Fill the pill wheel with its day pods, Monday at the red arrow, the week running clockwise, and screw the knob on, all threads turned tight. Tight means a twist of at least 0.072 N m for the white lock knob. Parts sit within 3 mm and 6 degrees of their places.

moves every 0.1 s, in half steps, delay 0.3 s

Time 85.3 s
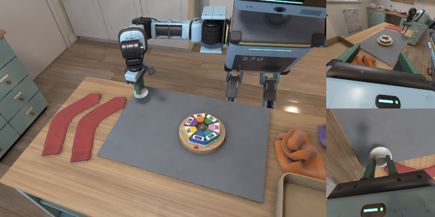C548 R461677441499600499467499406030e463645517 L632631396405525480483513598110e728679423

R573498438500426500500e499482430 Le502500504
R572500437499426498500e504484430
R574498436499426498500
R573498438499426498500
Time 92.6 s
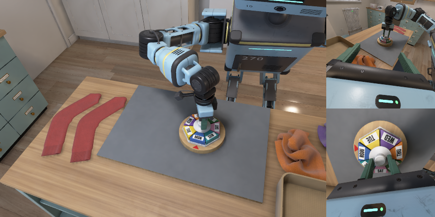C548 R523677388499600500483500599038e478628452 L632631396405525480483513598110e728679423

R499500498500382500500
R500500500502380499500e501504497
R500500500502382499500
R500498500500382500500
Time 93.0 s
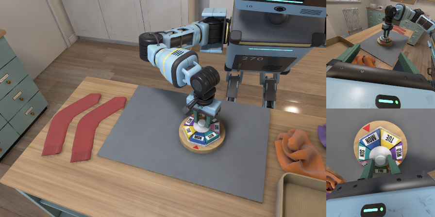C548 R523677388498600500412499548038e478630451 L632631396405525480483513598110e728679423

R498500501500382500500
R500500500500384500500e498506501
R500500500500386500500
R500500500500388500500
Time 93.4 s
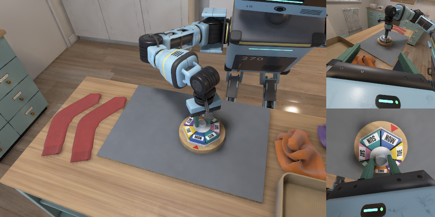C548 R523677388499600500408499461038e478632451 L632631396405525480483513598110e728679423

R500500500502388499500e500502500
R500500500502388499500
R500498500500388500500
R500502500501388502500
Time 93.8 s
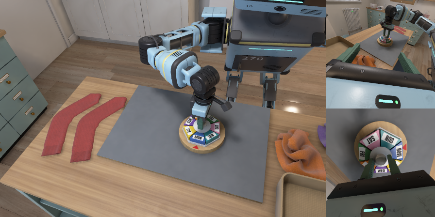C548 R523677388499600499470499405038e478634451 L632631396405525480483513598110e728679423

R500500500500386500500e499502498
R500500500500388500500
R500498500500392500500
R500500500503416501486
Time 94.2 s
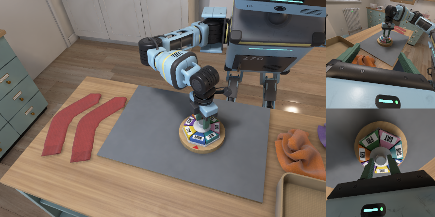C548 R523677388498600500552500414038e478635451 L632631396405525480483513598110e728679423

R499500498501458502500
R500500500500490500500
hold
R500500500500526500500
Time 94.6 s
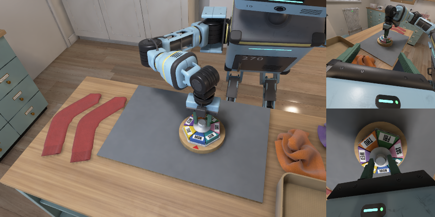C548 R523677388499600500597501474033e478636450 L632631396405525480483513598110e728679423

R500502500500570500494e500490500
R500502500500602500500
R500502500498612501500
R500502500498614501500
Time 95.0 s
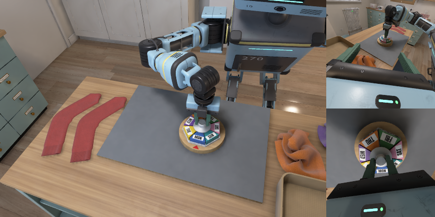C548 R523677388498600500596502472030e478636450 L632631396405525480483513598110e728679423

R500502500498612501500e501494502
R500502500497612499500
R500502500497612499500
R500502500499612498500e500488504
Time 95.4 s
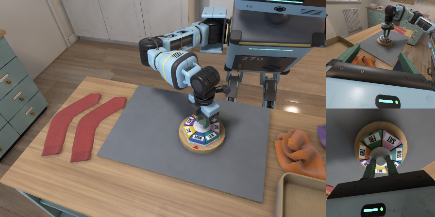C548 R523677388498600500546501411030e478635450 L632631396405525480483513598110e728679423

R498502501500612500500
R499502503498612501500
R499502503500614500500
R501502502500618500500
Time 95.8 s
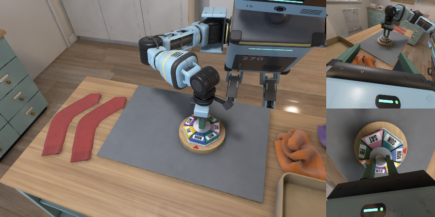C548 R523677388499600500463499407030e478633451 L632631396405525480483513598110e728679423

R501502502500618500500e501490502
R501502502500618500500
R502502504500618500500
R502502504500618500500e503488501
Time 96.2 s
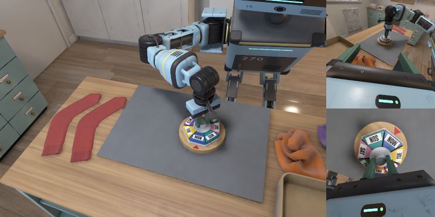C548 R523677388499600499405499468030e478632451 L632631396405525480483513598110e728679423

R502502504502618499500
R503502503502618499500
R503502503500618500500
R503502503500618500500e501492502
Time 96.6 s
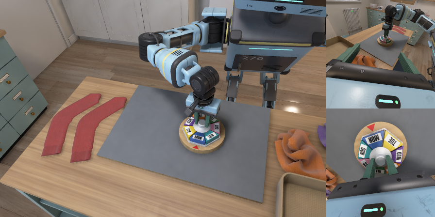C548 R523677388498600499416499554030e478629452 L632631396405525480483513598110e728679423

R503502503499618498500
R503502501499608498500e503488501
R504502500499566498500
R504502500500524500500
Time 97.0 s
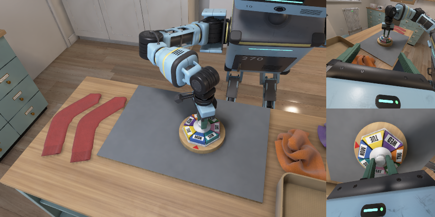C548 R522677388498600500490500600030e479628452 L632631396405525480483513598110e728679423

hold
hold
R503502501499498498510
R503502501499498498508
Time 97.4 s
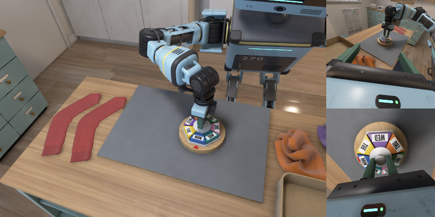C548 R522677388498600500542501591030e479626452 L632631396405525480483513598110e728679423

R502502499500498500500
hold
R500500500500492500500
R500498500500450500500
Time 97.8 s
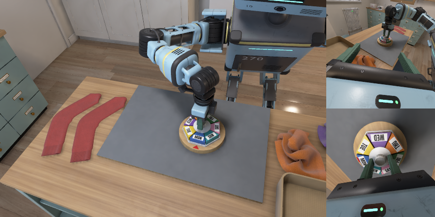C548 R523678388499600500542501591038e479626452 L632631396405525480483513598110e728679423

R500498500500406500500
R500500500500386500500
R500500500500382500500e498504501
R500500500500380500500
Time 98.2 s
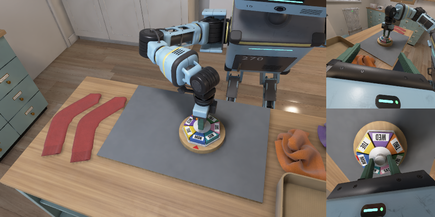C548 R523678388499600500526501596038e479627452 L632631396405525480483513598110e728679423

R500500500500380500500
R500502500500382500500
R500500500500382500500e498506501
R500500500501382502500
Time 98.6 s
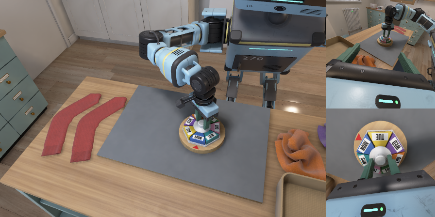C548 R523677388499600499442500582038e478628452 L632631396405525480483513598110e728679423

R500498500500382500500
R500500500502382499500
R498500501502382499500e501504497
R500500500500386500500
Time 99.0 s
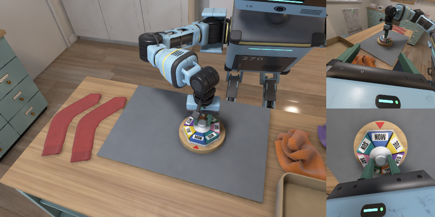C548 R523678388498600499400498506038e478631451 L632631396405525480483513598110e728679423

R500498500500386500500
R500500500500386500500
R499500498500388500500e500504500
R500500500500388500500
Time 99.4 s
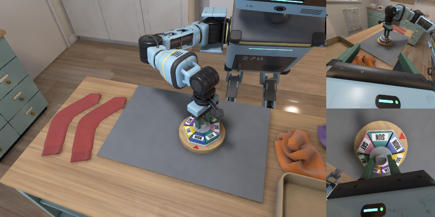C548 R523677388499600500432499427038e478632451 L632631396405525480483513598110e728679423

R500498500500388500500
R500500500501388502500e501502497
R500502500501388502500
R500500500502386499500
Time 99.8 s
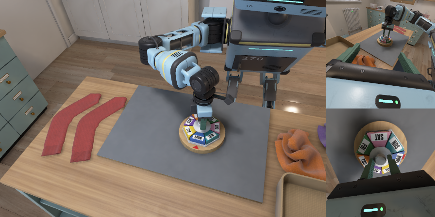C548 R523677388499600499511499401038e478634451 L632631396405525480483513598110e728679423

R500500500502384499486
R500500500500414500500e500498500
R500500500500460500500
R500500500
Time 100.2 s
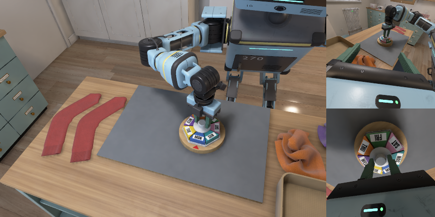C548 R523677388499600500583501444038e478635451 L632631396405525480483513598110e728679423

hold
R500500500500530500500
R500502500500576500500
R500502500500604500500
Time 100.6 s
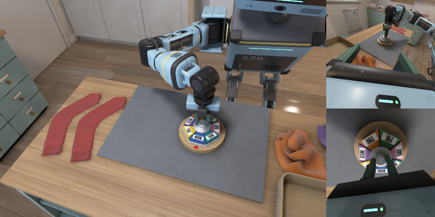C548 R523677388499600500598501480029e478635451 L632631396405525480483513598110e728679424

R500502500500612500500
R500502500500614500500e498492501
R500502500498614501500
R500502500498612501500
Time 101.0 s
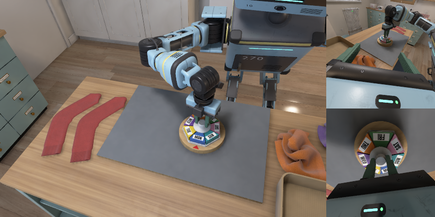C548 R523677388499600500578501437029e478635450 L632631396405525480483513598110e728679424

R500502500498612501500e500490504
R500502500498612501500
R501502502498612501500
R501502502498612501500
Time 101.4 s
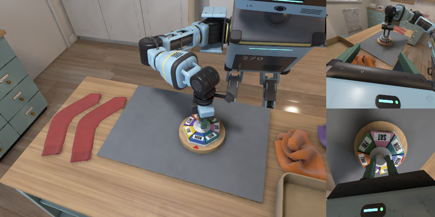C548 R523677388499600500503500400029e478634451 L632631396405525480483513598110e728679423

R501502502498614501500e501490502
R501502502498616501500
R501502502498618501500
R501502502500618500500e501492502
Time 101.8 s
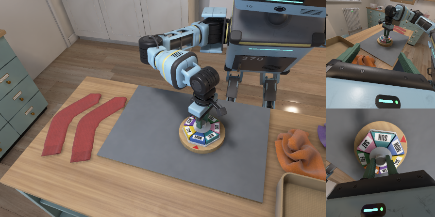C548 R523677388499600500426499432029e478633451 L632631396405525480483513598110e728679423

R501502502500618500500
R501502502500618500500
R501502502500618500500e501490502
R503502501500618500500
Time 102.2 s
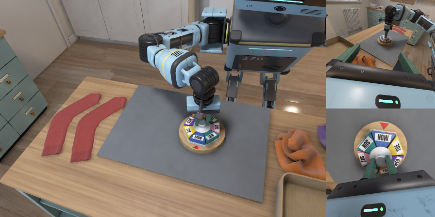C548 R523677388499600499401499515029e478631451 L632631396405525480483513598110e728679423

R503502501500620500500
R503502501500618500500e500490504
R503502501500618500500
R503502501500604500500
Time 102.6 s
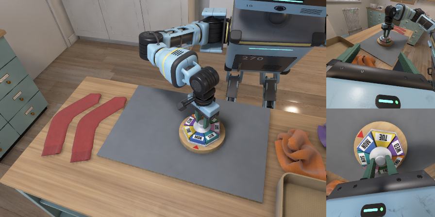C548 R523677388499600500449500586029e478629452 L632631396405525480483513598110e728679424

R503502501498562501500
hold
R503502501500502500500
hold
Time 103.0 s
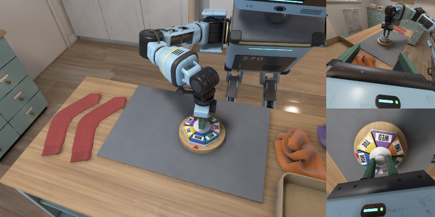C548 R523678388499600500532500595029e479627452 L632631396405525480483513598110e728679423

R503502501500498500510
R503502501500498500509
hold
hold
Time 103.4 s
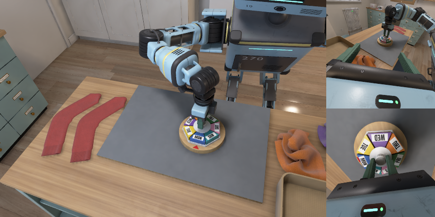C548 R523678388498600500541501591029e479627452 L632631396405525480483513598110e728679423

R500500500500488500500
R500500500500446500500
R500500500500404500500e498504501
R500500500500386500500
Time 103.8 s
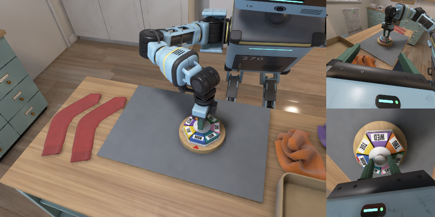C548 R523678388498600500541501591038e479627452 L632631396405525480483513598110e728679423

R500498500500382500500
R500500500502380499500e499508498
R497500499500382500500
R499500498500382500500
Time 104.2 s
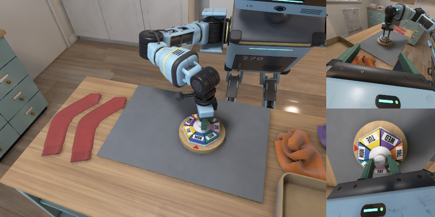C548 R523678388498600499481500598038e478628452 L632631396405525480483513598110e728679423

R500500500500382500500
R500500500500380500500e500502500
R500500500500382500500
R500500500500382500500
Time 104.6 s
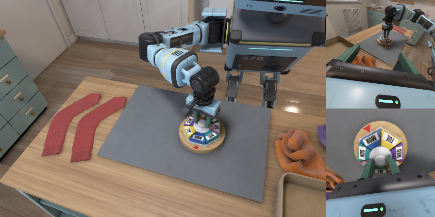C548 R523678388499600500412499547038e478630452 L632631396405525480483513598110e728679424

R500498500500382500500
R500500500501384502500e501504497
R500500500501386502500
R500500500502388499500
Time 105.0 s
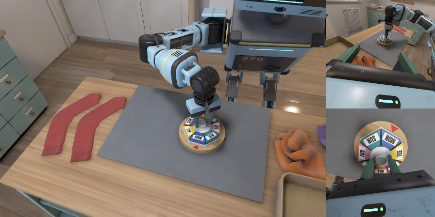C548 R523678388499600499408499460038e478632451 L632631396405525480483513598110e728679423

R500500500502388499500
R500500500500388500500e500504500
R500500500500394500486
R500500500500430500500
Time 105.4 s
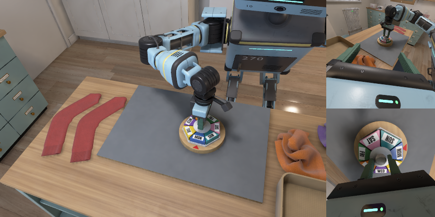C548 R523678388499600500472499404038e478634451 L632631396405525480483513598110e728679423

hold
R500500500500496500500
R500500500500506500493
R500502500500544500504
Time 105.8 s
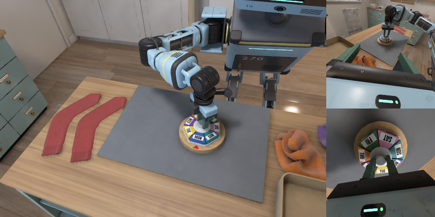C548 R523678388499600499542500409030e478635451 L632631396405525480483513598110e728679423

R500502500500588500500e502488504
R500502500500610500500
R500502500500614500500
R500502500500614500500
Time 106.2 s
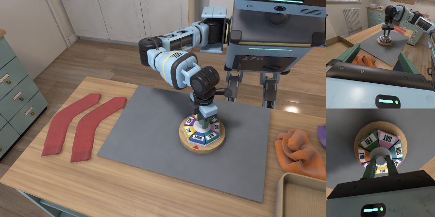C548 R523678388499600499530500405030e478635451 L632631396405525480483513598110e728679423

R500502500500616500500
R501502502500616500500e500488504
R501502502498616501500
R501502502498614501500
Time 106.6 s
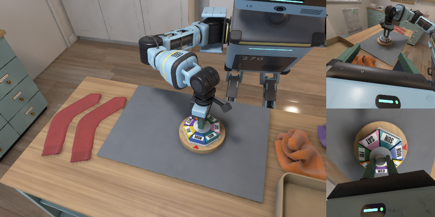C548 R523678388499600500449499414030e478633451 L632631396405525480483513598110e728679423

R501502502500614500500
R501502502500614500500
R501502502500616500500e501490502
R501504502500614500500
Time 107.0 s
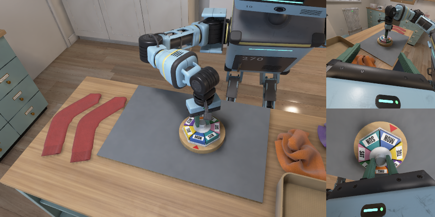C548 R523678388499600499401499484030e478631451 L632631396405525480483513598110e728679423

R503504501500614500500
R503506501500614500500e501492502
R503506501500614500500
R503506501500602500500
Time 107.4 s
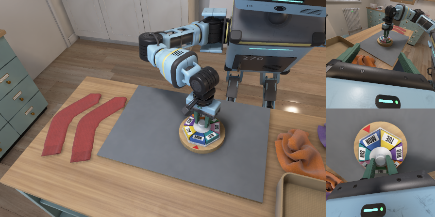C548 R523678388499600499425499566030e478630452 L632631396405525480483513598110e728679423

R503506501499586498500
R503506501499566498500e501492502
R503506501500550500500
R503506501500528500500
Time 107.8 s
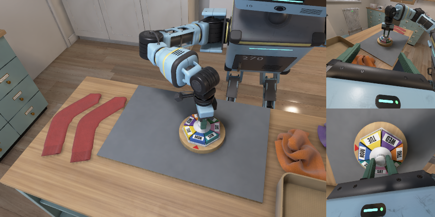C548 R523678388498600500498500600030e479628452 L632631396405525480483513598110e728679423

R503506501500510500500
hold
hold
R503506501499500498516
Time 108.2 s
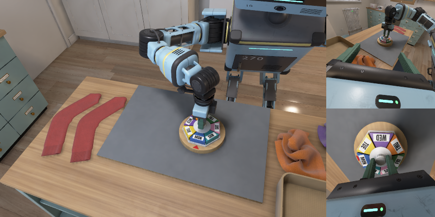C548 R523678388498600500535501594030e479627452 L632631396405525480483513598110e728679423

hold
hold
hold
R500490500
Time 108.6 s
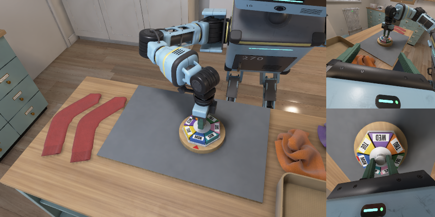C548 R523678388498600499536501593038e479627452 L632631396405525480483513598110e728679423

R500474500
R502450504496494502503
R503426512488484503500
R505418526478472505505
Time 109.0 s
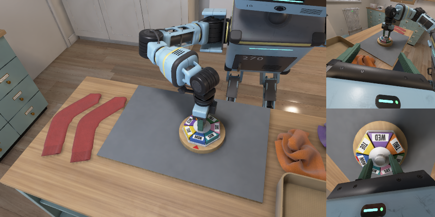C548 R523678388499600499536501593046e478627452 L632631396405525480483513598110e728679423

R507428541468460512500
R508440547461454515505
R509448544464456516500e474504554
R508460536472466517500
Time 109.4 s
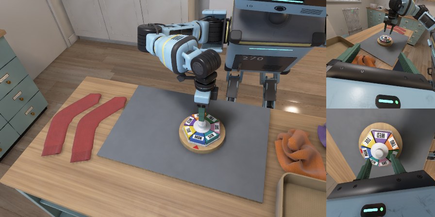C548 R524664391497599490525511596054e477622457 L632631396405525480483513598110e728679423

R505476522482478513500
R503486512490488507500
hold
hold
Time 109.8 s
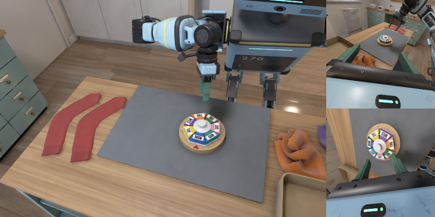C548 R525652401492593463492537593059e471621469 L632631396405525480483513598110e728679423

hold
R500500500
hold
hold
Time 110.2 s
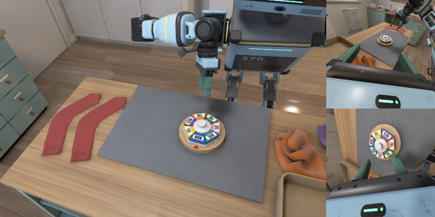C548 R526650402492590458485540590059e470621471 L632631396405525480483513598110e728679423

hold
hold
hold
hold
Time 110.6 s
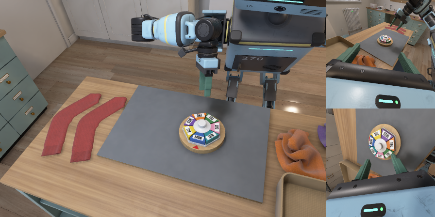C548 R526650402492591458486540590059e470621471 L632631396405525480483513598110e728679423

hold
hold
hold
hold
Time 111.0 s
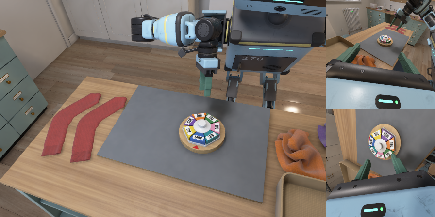C548 R526650402492591458486540590059e470621471 L632631396405525480483513598110e728679423

done
